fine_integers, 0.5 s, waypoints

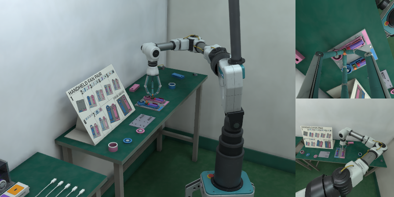R 445 -368 46, 0 1 -100, 2 100 1, 7, tips 0 -11 199, 9 4 199, -8 4 199. Base. Camera 551 1823 1097, -3 -90 -44, -100 3 0
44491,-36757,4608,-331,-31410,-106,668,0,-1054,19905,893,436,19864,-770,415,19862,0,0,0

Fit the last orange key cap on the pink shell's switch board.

44401,-36893,3654,-333,-31518,-564,0,0,-142,19625,-322,-262,19368,420,-380,19304,-16,1,0
